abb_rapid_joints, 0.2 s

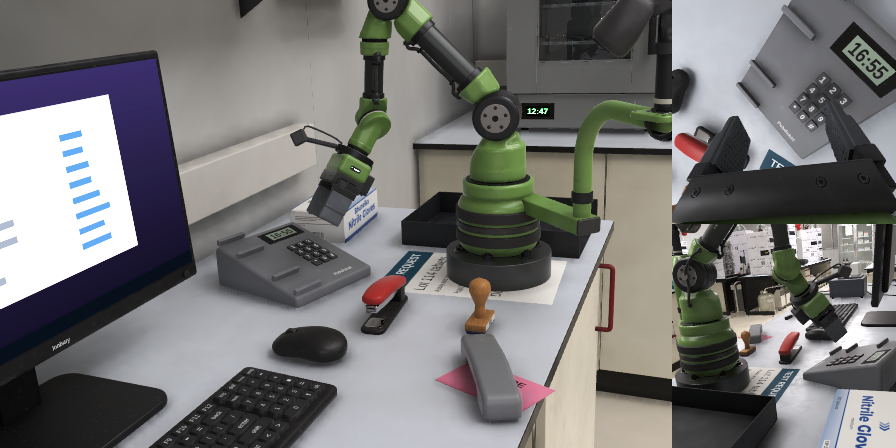R joints 36 36 139 -37 -38 -151, 273 -113 125, 57 6 -82, -9 -99 -14, 83. Camera 673 1118 477, -31 -91 -28, -94 34 -6
MoveAbsJ [36.1,36.3,139.5,-37.2,-37.5,-150.7], vmax, fine, tool0;
g_MoveTo 83.2;

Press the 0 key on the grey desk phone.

MoveAbsJ [37.2,25.9,141.1,-50.4,-30.9,-140.8], vmax, fine, tool0;
g_MoveTo 93.8;
